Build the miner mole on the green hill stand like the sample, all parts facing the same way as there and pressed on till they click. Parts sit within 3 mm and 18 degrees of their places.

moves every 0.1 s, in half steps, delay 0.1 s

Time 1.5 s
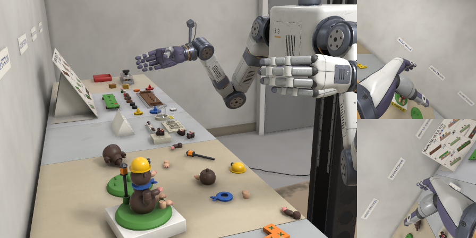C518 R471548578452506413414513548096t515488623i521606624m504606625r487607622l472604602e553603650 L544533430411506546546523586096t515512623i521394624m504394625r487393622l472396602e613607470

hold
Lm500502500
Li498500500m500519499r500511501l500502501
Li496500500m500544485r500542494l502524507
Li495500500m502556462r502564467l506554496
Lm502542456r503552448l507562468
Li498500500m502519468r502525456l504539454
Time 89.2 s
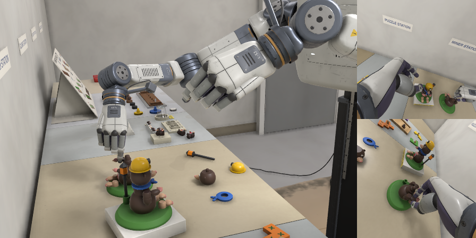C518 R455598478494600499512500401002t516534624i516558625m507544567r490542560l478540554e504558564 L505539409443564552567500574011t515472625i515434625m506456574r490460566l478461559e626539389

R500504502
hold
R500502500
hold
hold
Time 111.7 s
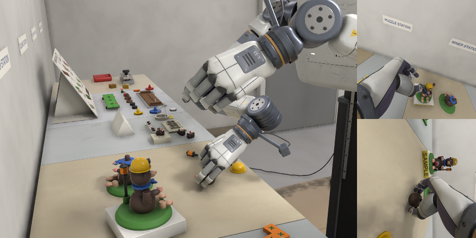C518 R514612472449579535444500417048t515516624i523579625m506578625r490540566l478539560e515573550 L505539409443564552567500574011t515472625i515434625m506456574r490460566l478461559e626539389

Rt500504500m500495500
Rt500504500i500495500m500495500
Rt500504500i500495500m500499500
Rt500499500i500495500
Ri500495500m500501500
Rt500504499i500498499m500497499l500500499
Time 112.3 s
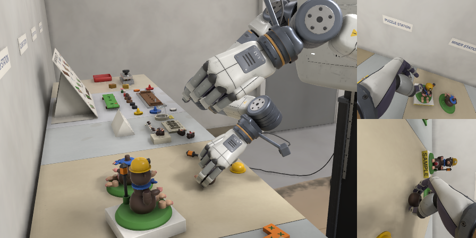C518 R514612472449579535444500417040t515519625i523574626m506574626r490540566l478539560e515573550 L505539409443564552567500574011t515472625i515434625m506456574r490460566l478461559e626539389

Rt500511498i500497499m500495498r500500497l500500498
Rt501515497i500496499m500493498l501500497
Rt501513498m500494499r500500497
Ri500495499r500500497l501501497
Rr500500497
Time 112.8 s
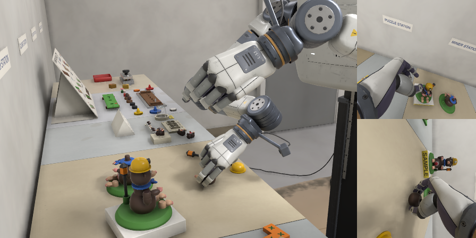C518 R514612472449579535444500417037t515520624i523573625m506573625r490540563l479539557e515573550 L505539409443564552567500574011t515472625i515434625m506456574r490460566l478461559e626539389

R500494500t500511498l501500498
R500482500r500500497l500500498
R500470500t500509499l500500498
R500466500t500507499i499497500m500495499r500501497l500500498
R500466500l500501498
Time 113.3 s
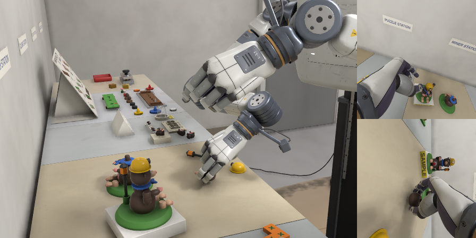C518 R514609472449579535444501417038t515520624i524573625m506573625r490540559l479540554e514572550 L505539409443564552567500574011t515472625i515434625m506456574r490460566l478461559e626539389

R500464500t501508499m500496499
R500472500t501510498i500496499r500501499
R500484500t501511498m500495498r500501499l500501499
Rt500512498i500495499m500494498
Rr499501499
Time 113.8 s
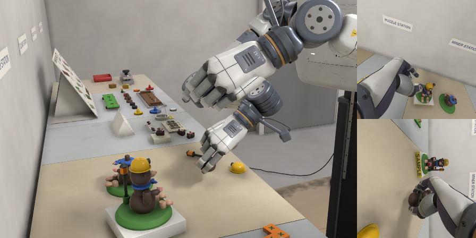C518 R514602473449579535444501417038t516520624i524573625m506573625r490542557l478541552e513571549 L505539409443564552567500574011t515472625i515434625m506456574r490460566l478461559e626539389

hold
R496496499500498502500r500501499
R484484499500494502500
R465470500500490500500e475470520
R443462501500484498500e466458538
R425462502500480500500e464452550
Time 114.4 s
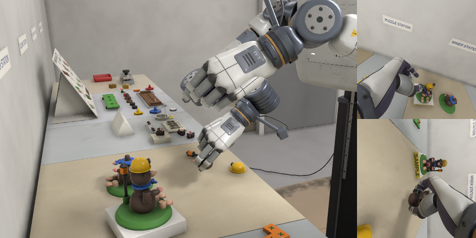C518 R511600472448578533447500415037t515520624i524573625m507573625r490543556l478542551e511568550 L505539409443564552567500574011t515472625i515434625m506456574r490460566l478461559e626539389

R409464503498478500500t501509499i499496500m500495499e465450560
R399464502500476500500t501511498i499495499m499494498
R395464501500476500500
R395464501500476500500
R395466501498476500500
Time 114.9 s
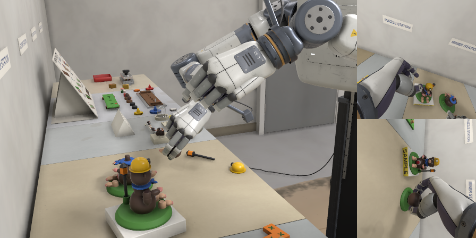C518 R489591472443579524463501407037t516520624i524572625m506573625r490543556l478542551e503556563 L505539409443564552567500574011t515472625i515434625m506456574r490460566l478461559e626539389

R399472502498476498500
R409480503498476498500
R425492502500478500500
R448506502500482500500
R470518501500486500500
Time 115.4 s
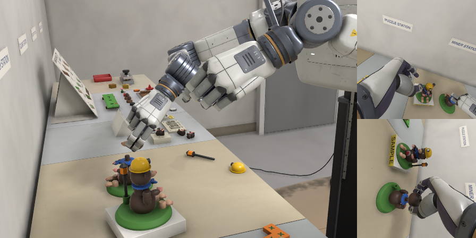C518 R468585472440579512480500402037t516520624i524572625m506572625r490543556l478542551e500547573 L505539409443564552567500574011t515472625i515434625m506456574r490460566l478461559e626539389

R486516500
Rt499508499i500497500m501496500
hold
hold
hold
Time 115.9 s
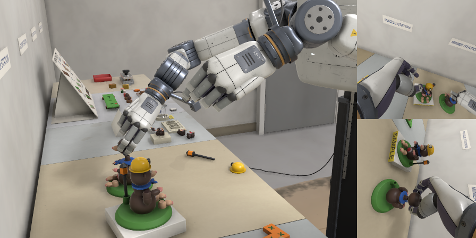C518 R462587472439579508488501401038t515520624i524573625m506573626r490543556l478542551e500547574 L505539409443564552567500574011t515472625i515434625m506456574r490460566l478461559e626539389

R502502500500498500500
R502504500
R500508500500498500500
R500510500
R500512500
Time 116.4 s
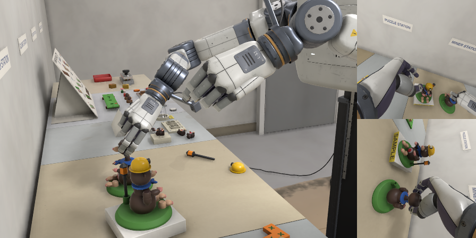C518 R462588472439579507489501401038t515520624i524573625m507573626r490543556l478542551e501547574 L505539409443564552567500574011t515472625i515434625m506456574r490460566l478461559e626539389

R500514500
R500514500
R500512500t501508499m499495498
R500510500
R500508500
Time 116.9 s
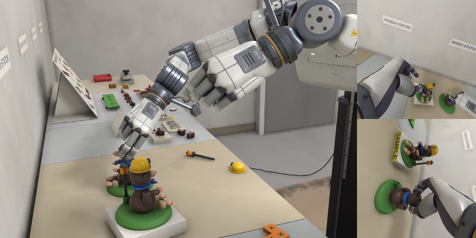C518 R462591472439579507489500401038t515520624i524573625m507573626r490543556l478542551e501549574 L505539409443564552567500574011t515472625i515434625m506456574r490460566l478461559e626539389

hold
hold
hold
Rt501510498i499495499m500495499r500500501
Rt501518496i499492498m500491497l501500501
R500504500t502522495i499490498m500489497
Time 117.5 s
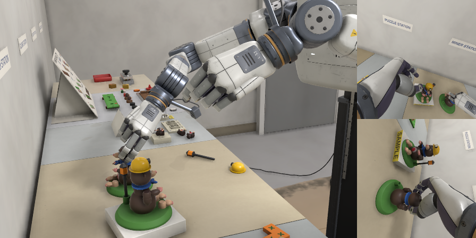C518 R462592472439579507489500401038t516520624i524573625m506573625r490543556l478542551e501549574 L505539409443564552567500574011t515472625i515434625m506456574r490460566l478461559e626539389

R500508500i499490498l501500500e498496500
R500510500t501523495i499489498m500488497r499501499l500500499
R498512502t502524493i498488497m500488496
R498514502t503527492i498487497m500486495
R498516502t504530491i498486497m500485495
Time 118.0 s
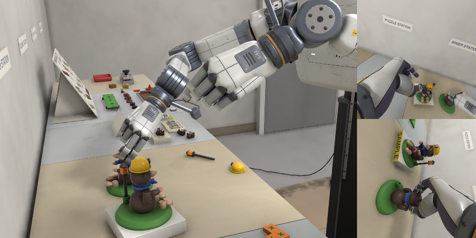C518 R462593472439579507489500401036t514521624i524572625m506572625r490543556l478542551e501549574 L506539409443564552567500574011t515472625i515434625m506456574r490460566l478461559e626539389

R500516502t505532490i499485496
hold
R499514504m500484494
R499512506
R495512505
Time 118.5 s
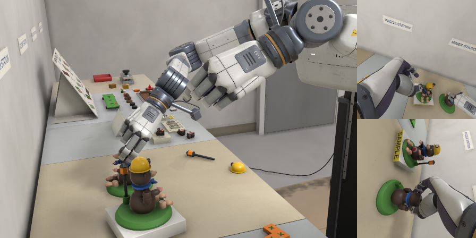C518 R462593472439579506489500401035t513521624i524571625m506572625r489543556l478542551e501549574 L506539409443564552567500574011t515472625i515434625m506456574r490460566l478461559e626539389

R494514501
R496514499
R497514496
R500514498
R500512500t506532490i498486497m500485495
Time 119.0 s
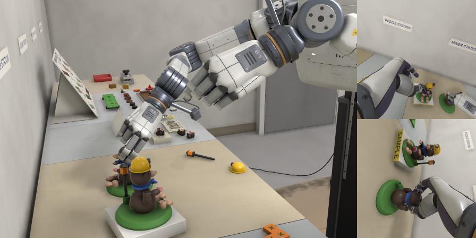C518 R462593472439579507489500401035t514521624i524571625m506571624r489543556l478542551e501549574 L506539409443564552567500574011t515472625i515434625m506456574r490460566l478461559e626539389

R500504502
R500496502t505525494i499490498m500489497
R500496502t501508499i500496499m500496499
Rt499499500i500501500m500501500
Rt499497500i500503500m500503500
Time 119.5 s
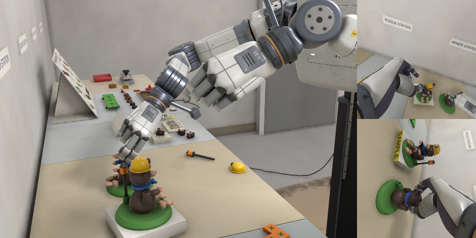C518 R462593472439579507489501401036t515520624i524572625m507572625r489543556l478542551e501549574 L505539409443564552567500574011t515472625i515434625m506456574r490460566l478461559e626539389

Rt499495500i500504500m500504500
Rt500491500i500509500m500509500r500498503l501498502
Rt501493500r500499503l501497503
Rt501497500i500504500m500504500r500498506l500499504
Rr500499503l500499503
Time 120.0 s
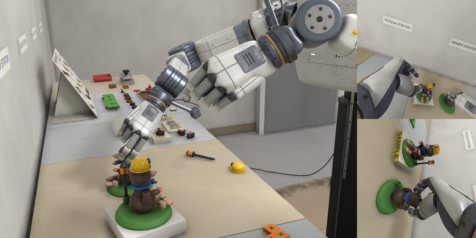C518 R462593472439579507489500401051t514513624i524579625m507580625r490542557l478541552e501548574 L505539409443564552567500574011t515472625i515434625m506456574r490460566l478461559e626539389

Rr500500502
R502498500r500500502l501500502
R506492499l501500502
R510484498r500500502
R514476498r500500502l500500502
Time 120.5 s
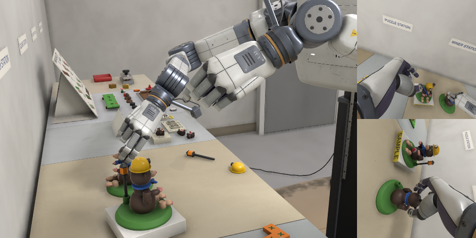C518 R463592472439579507489500401054t515512624i524581625m507582625r490541563l479539557e501548574 L505539409443564552567500574011t515472625i515434625m506456574r490460566l478461559e626539389

R514470498r500500502
R514464498l500500502
R512464500r500499501
R508474499r500499501
R504488499
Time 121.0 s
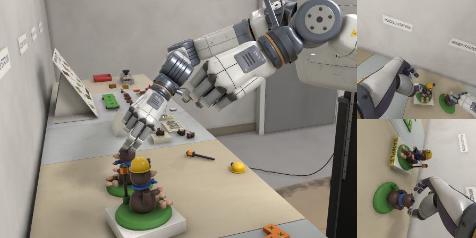C518 R466584471439579507489500401054t515512624i524581625m507582625r490541565l478539559e500546574 L505539409443564552567500574011t515472625i515434625m506456574r490460566l478461559e626539389

hold
hold
hold
R499486506499506494500 L507496515500508500500
R498472512498512488500 L513498530498516498500
R497468519497520480500 L520516549498522498500
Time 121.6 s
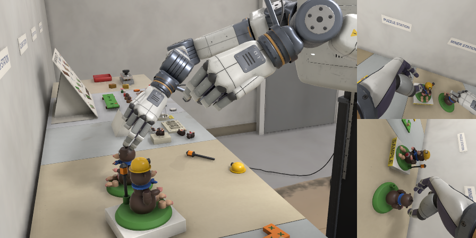C518 R466582472441580508487500401054t515512624i524581625m507582625r490540566l478539560e500545574 L506539410445564553570500572011t515472625i515434625m506456574r490460566l478461559e627539389

R498478523496524474500 L526540561498526498500t500506500i500494500
R495486529494528473500 L530562572500528498500t500515500i500485500
R495490531492528473500 L530568574498528498500
R494492535490530473500 L531574578498528498500
R496494537489530471500 L533576580498528498500e517528507
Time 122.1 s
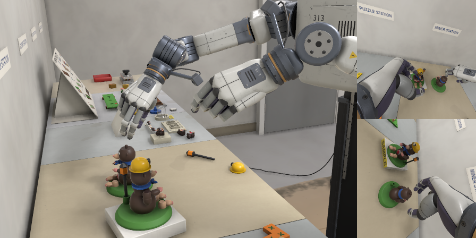C518 R466578478461591514467500406054t515512624i524581625m507582625r490540566l478539560e499543576 L513550426458566562583500555031t515485625i515421626m506456574r490460566l478461559e630544390

R495496541487530472500 L533578580498526498500
R495496543488528474500 L531574576498524498500
R495498545486528476500 L531578578498524498500
R497498545484528476500 L531576578498524498500
R495498545482530477500 L531578578498524500500
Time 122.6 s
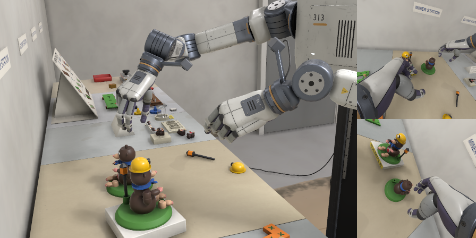C518 R466577487484598511447500415054t515512624i524581625m507582625r490540566l478539560e501542584 L521567444472568568592500538034t515487625i515419625m506456574r490460566l478461559e634552392

R496500547482530477500 L531578578498526500500
R496500547480528479500e519484552 L531576578498526498500
R498500547480528479500e521480555 L531576576498526498500
R498500547478528479500 L529576576498526498500
R498502547478528479500 L528576574498528500500
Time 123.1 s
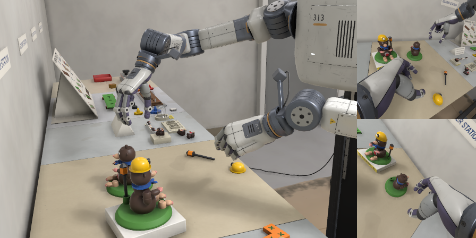C518 R466577499505600494426500433054t515512624i524581625m507582625r490540566l478539560e506539596 L529588465489570571599500516034t515487625i515419625m506456574r490460566l478461559e634561397

R498502547477528483500 L523566567498528500500
R498502547477528483500 L519558558498526500500
R499502545475528486500 L513546544498520500500e478512514
R499502543473528486500 L510536535498514500500
R501504542473530486500 L503520518
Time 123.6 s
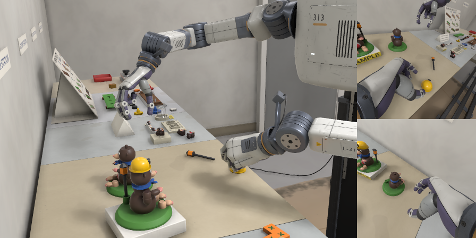C518 R466577510515595472412500452054t515512624i524581625m507582625r490540566l478539560e513533610 L535602479503571571600500495034t515487625i515419625m506456574r490460566l478461559e630567401

R499504543474530488500 L501508508
R500504538472528490500
R502504534472528492500
R502504534472530492500
R501504530470530493500
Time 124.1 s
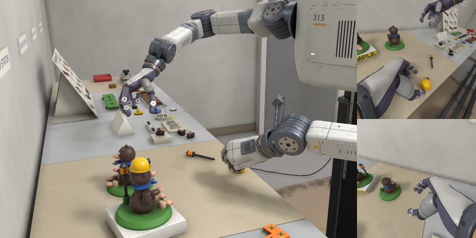C518 R466578518513584448403499475054t515512624i524581625m507582625r490540566l478539560e521523621 L535604481504571570600501494034t515487625i515419625m506456574r490460566l478461559e629568402

R501504528471528495500
R504504522471528497500
R503504518471528497500
R504502512471528499500
R501500506480518499500
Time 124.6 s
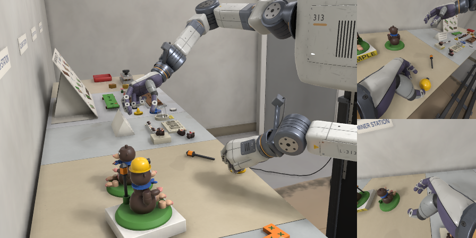C518 R466578523503571429400500496054t515512624i524581625m507582625r490540566l478539560e526515625 L535604481504571570600500494034t515487625i515419625m506456574r490460566l478461559e629568402

hold
R498500500
hold
hold
L500510512
L500520526
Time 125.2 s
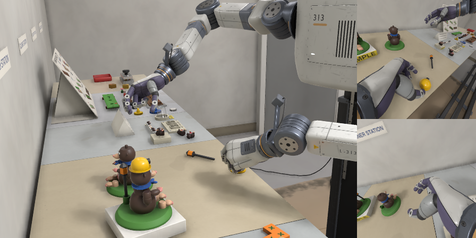C518 R466578523497564423400500504054t515512624i524581625m507582625r490540566l478539560e527515626 L535604481504571570600500494034t515487625i515419625m506456574r490460566l478461559e629568402

L502528534
R500500500 L501528532500500498500
L502526526
L502526522
L500520514
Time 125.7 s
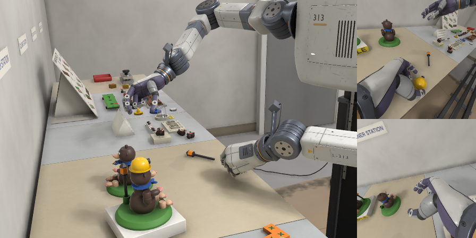C518 R466578523497564423400500504054t515512624i524581625m507582625r490540566l478539560e527515626 L536610488505571570600499493034t515487625i515419625m506456574r490460566l478461559e627572406

L500514510
L501508506
hold
hold
Lt500494500i500505500
hold
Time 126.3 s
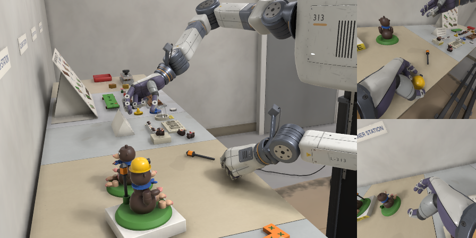C518 R466578523497564423400500504054t515512624i524581625m507582625r490540566l478539560e527515626 L536613490505571570600500494034t515487625i515419625m506456574r490460566l478461559e627574408

Lt500494500i500505500
Lt500495500i500505500
Lt500496500i500505500
Lt500496500i500505500
Lt500495500i500505500
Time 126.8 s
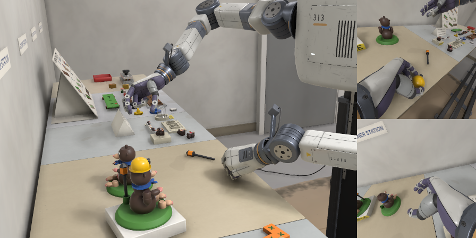C518 R466578523497564423400500504054t515512624i524581625m507582625r490540566l478539560e527515626 L536613490505571570600500494022t515479625i515427626m506456574r490460566l478461559e627574408

Lt500499500i500501500
Lt500495499i500505499m500500499r500500499
Lt500494498i500507498m500500497r500500497l501500497
Lt500492498i500508498
Lm500500497r500500497
Li501507499m500500497r500500497l500500498
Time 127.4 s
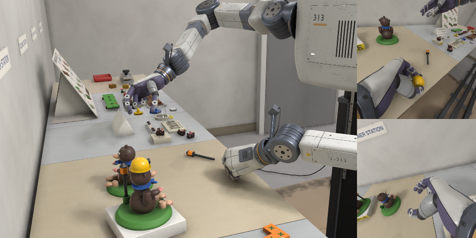C518 R466578523497564423400500504054t515512624i524581625m507582625r490540566l478539560e527515626 L536613490505571570600500494019t515477624i515430625m506456572r490460564l479461557e627574408

L500490500m500500497l500500498
L500478500m500500497r500500497l500500498
L498470498
L500468500t501494499i501506499m500500497r500499498l500499499
L500466500t500495499i500505499m500500499
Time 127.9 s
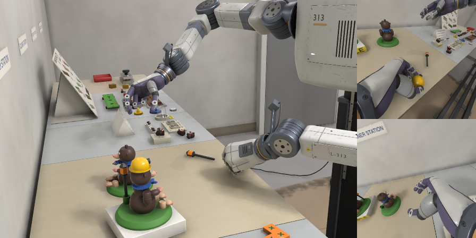C518 R466578523497564423400500504054t515512624i524581625m507582625r490540566l478539560e527515626 L536609490505571570600500494019t515477624i515430625m506456567r490460560l479461554e626573407

L500466500
L498476500m500500501r499499501l500500501
hold
hold
hold
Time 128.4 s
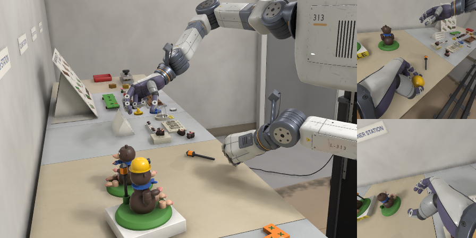C518 R466578523497564423400500504054t515512624i524581625m507582625r490540566l478539560e527515626 L535604490505571570600500494019t515477624i515430625m506456567r490458560l478460555e626571406

L496478499
L487454496500496500500
L464436492500484500500
L443440485500470500500
L418446479500462500500e457502519
L403454477500460500500e446502529
